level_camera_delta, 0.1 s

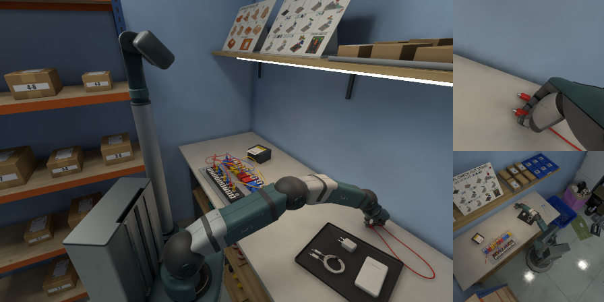R 601 727 715, 0 97 23, 100 -2 6, 2, tips 15 33 124, 16 57 125, 6 43 73. Base. Camera 742, -1 45 89, 100 3 0

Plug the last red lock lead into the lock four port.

R500500500500500500498t501515495i502486495m500500497 B500500500
